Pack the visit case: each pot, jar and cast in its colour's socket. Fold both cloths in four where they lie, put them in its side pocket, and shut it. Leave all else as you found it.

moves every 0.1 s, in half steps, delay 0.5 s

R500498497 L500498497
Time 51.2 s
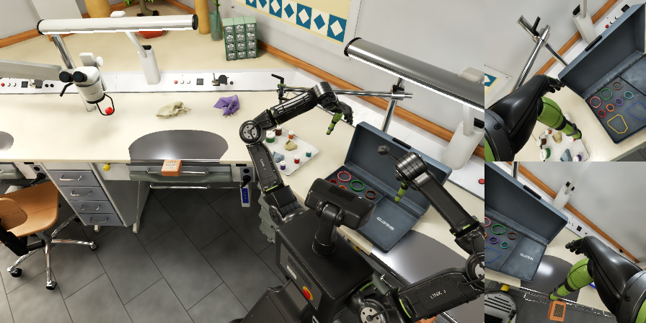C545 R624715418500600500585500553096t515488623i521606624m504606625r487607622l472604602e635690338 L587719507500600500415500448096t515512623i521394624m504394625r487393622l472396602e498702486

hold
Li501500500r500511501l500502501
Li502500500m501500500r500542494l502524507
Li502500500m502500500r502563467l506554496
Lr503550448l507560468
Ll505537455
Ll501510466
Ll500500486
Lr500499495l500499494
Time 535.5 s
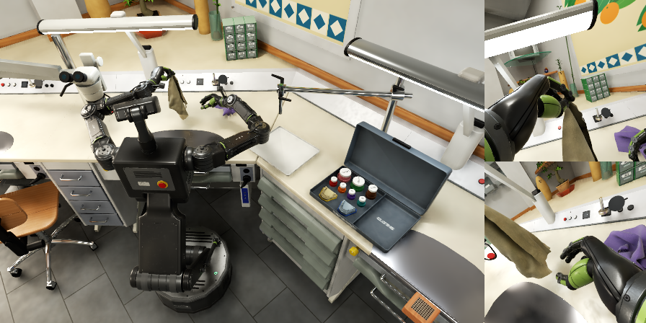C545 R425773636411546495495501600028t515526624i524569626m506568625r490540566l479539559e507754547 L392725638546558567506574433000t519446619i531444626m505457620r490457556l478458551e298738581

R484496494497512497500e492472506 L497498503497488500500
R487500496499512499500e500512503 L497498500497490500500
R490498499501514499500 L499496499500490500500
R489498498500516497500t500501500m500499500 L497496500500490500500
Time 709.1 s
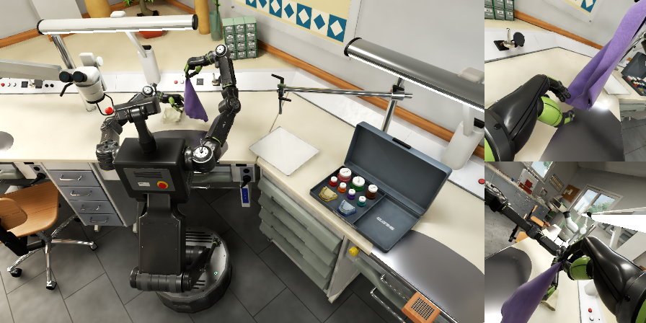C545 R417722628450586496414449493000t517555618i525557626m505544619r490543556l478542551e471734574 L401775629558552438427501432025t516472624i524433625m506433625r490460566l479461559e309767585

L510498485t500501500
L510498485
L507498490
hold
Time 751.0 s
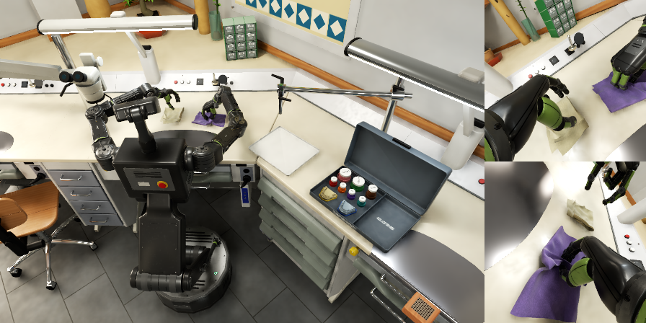C545 R433805645500600501403500524010t517540620i523565623m506565622r490540561l479540555e478764571 L384781651529596504466514407052t515486625i524420626m506419625r490460566l478461559e299745582

R500504497t500490500i500507500m500504500l500500502
Rt500494500r500500502
Rt500501500i500502500m500501500r500501501
Rt501513500i500495500m500496500r500501500l500500499
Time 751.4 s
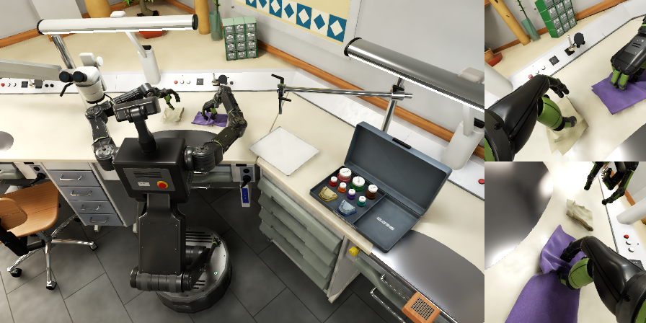C545 R433805645500600501403499524037t515522624i524574625m506575625r490539563l479539557e478764571 L384781651529596504466514407052t515486625i524420626m506419625r490460566l478461559e299744582

Rt502525497i499489499m500490498r500500498l500500497
Rt503534492i499483498m499485497r500500497
Rt502526492i499486497m499487496r500500497l501501497
Rt500509498i500492499m500493499r500500497
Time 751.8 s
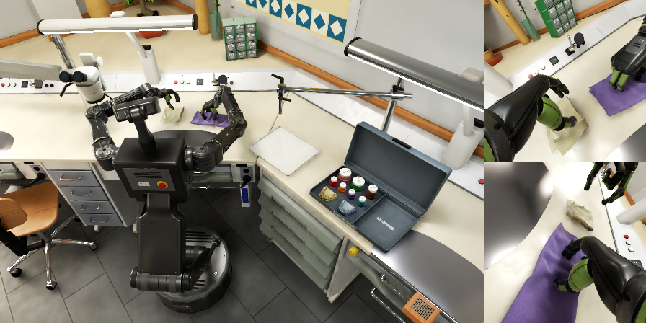C545 R433805645500600501403499524054t515511624i523581625m506580625r490540566l479539560e478764571 L384781651529596504466514407052t515486625i524420626m506419625r490460566l478461559e299745582

Rt499498502m500498501
Rt499491504i501502501m500502502r499500500
Rt499483505i501507502m500507503r500500502l500499502
Rt499479504i501510502m501509502l500498503
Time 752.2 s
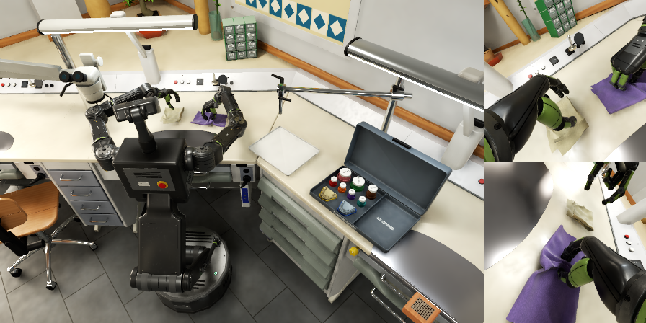C545 R433805645500600501403500524007t517543618i523566623m506566622r490540563l479540557e478764571 L384781652529596504466514407052t515486625i524420626m506419625r490460566l478461559e299745582

Rt499483503i501510502m501509502r500500502
Rt499487501i500508501m500507501r500500502l500500502
Rt499491501i500505501r500500502
Rt500493501i500504501
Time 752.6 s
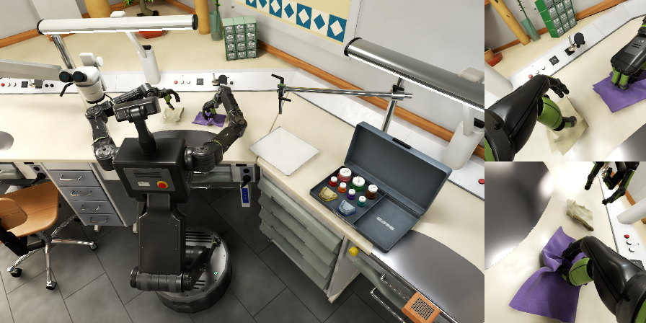C545 R433805645500600501403500524014t516536622i523564623m506566624r490540562l479540556e478764571 L384781651529596504466514407052t515486625i524420626m506419625r490460566l478461559e299745582

Rt500495501r500500501
hold
Rt500501500i501500500
Rt501508499i500497499m500497499r500501499
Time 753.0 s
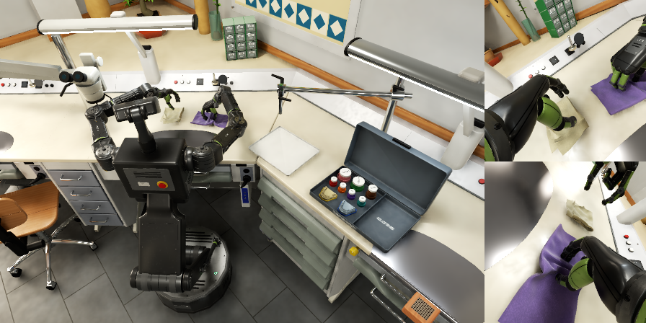C545 R433805645500600501403500524040t515520624i523574625m506575625r490540565l479539559e478764571 L384781651529596504466514407052t515486625i524420626m506419625r490460566l478461559e299745582

Rt501513498i500494499m500495499r500500497l500500498
Rt501517497i499492499m500493499l501500497
Rt501512498m500495499r500500497
Rt500504500r500500497l501501497
Rt500499501m500499500r500500497
Rt500497501r500500497l500500498
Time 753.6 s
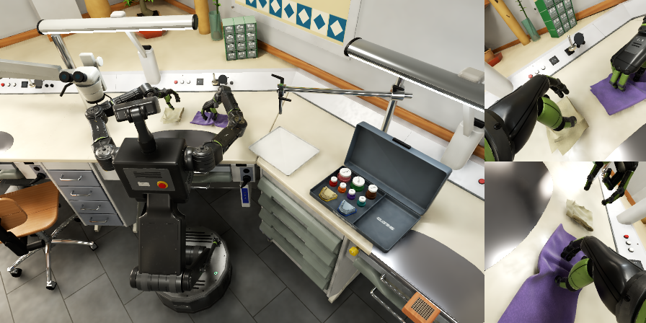C545 R433805645500600501403500524035t515523624i524573625m506573625r490540565l479539559e478764571 L384781651529596504466514407052t515486625i524420626m506419625r490460566l478461559e299745582

Rt500497501m500500501r499501498l500501498
Rt500497501r499501500l500501499
Rt500496501i501500501l500500501
Rt500493501i501502501m500502501r500499503
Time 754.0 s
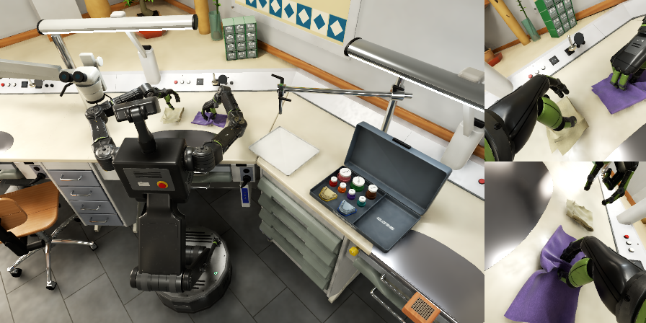C545 R432805645500600501403499524020t516533623i523568624m506568624r491540561l479540555e478764571 L384781651529596504466514407052t515486625i524420626m506419625r490460566l478461559e299745582

Rt499491501i501504501m500503501r500500506l501498504
Rt499492501r500500505
Rt500493501i500505500m500503500
Rm500503500r500500502l500500502
Rt500495500
Rt500498500i500499500m500499500
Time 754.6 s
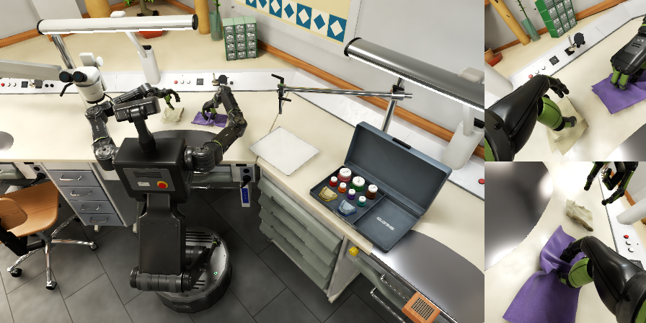C545 R433805645500600501403499524027t515527624i524568625m506569625r490540562l479540556e478764571 L384781651529596504466514407052t515486625i524420626m506419625r490460566l478461559e299745582

Rt501506499i500498500m500497499r500500499
Rt501515497i499494499m500494498r500500497l500501498
Rt502523494i499490498m500490497l501500497
Rt502523493i499488498m500490497r500500497l501500497
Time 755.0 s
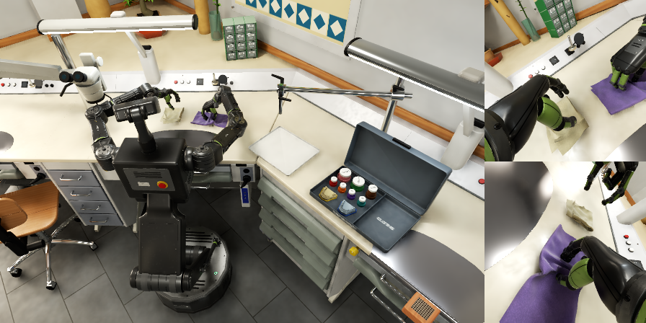C545 R433805645500600501403500524035t515522624i524572625m506572625r490540566l479539559e478764571 L384781651529596504466514407052t515486625i524420626m506419625r490460566l478461559e299745582

Ri499491498m500492498r500500497l501501498
Rt500505499r500500497l500500498
Rt500500501i500498500m500498501r500500497l500500498
Rt500499501r500500497l500500498
Rt500499501l500501498
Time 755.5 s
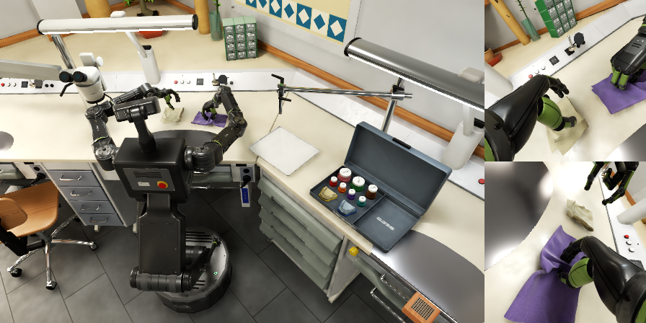C545 R433805645500600501403500524009t516540620i523564624m506564623r490540563l479539557e478764571 L384781651529596504466514407052t515486625i524420626m506419625r490460566l478461559e299745582

Ri500498500m500498500r500501498l500501498
Rt500501500i500498500r500501498
Rt500504499i500497500m500497499l500501499
Rt501512495i499493498m499493497r500501499
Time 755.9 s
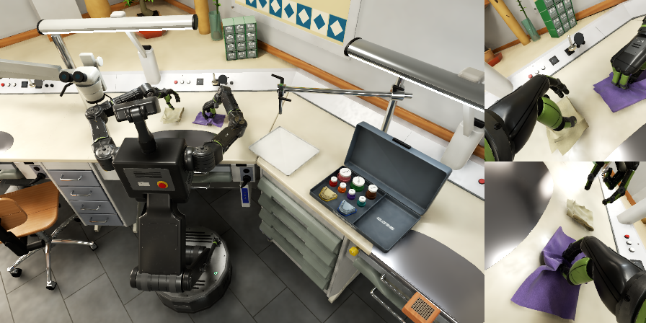C545 R433805645500600501403499524001t516544620i522561623m506560623r490540560l479540554e478764571 L384781651529596504466514407052t515486625i524420626m506419625r490460566l478461559e299745582

Rt502515493i499491497m499491496r499502499
Rt503522489i499487495m499488494
Rm500488494
Rt503523488m500487494
Rt502524488i497486495
Rm498486494l500500499
